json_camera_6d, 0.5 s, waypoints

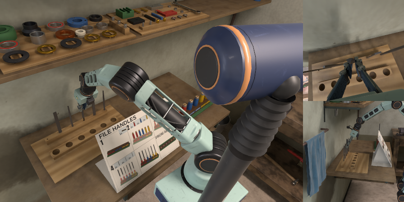R -372 35 1120, -38 45 81, 72 -41 57, 12. Base. Camera 942, 9 -75 -65
{"arm": {"position": [-0.372, 0.035, 1.120], "rotation": [-0.586, -0.792, 0.171, 0.717, -0.408, 0.566], "gripper": 0.012}, "base": [0.000, 0.000, 0.000]}

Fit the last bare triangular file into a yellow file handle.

{"arm": {"position": [-0.284, -0.001, 1.090], "rotation": [-0.586, -0.792, 0.172, 0.717, -0.408, 0.565], "gripper": 0.000}, "base": [0.000, 0.000, 0.000]}
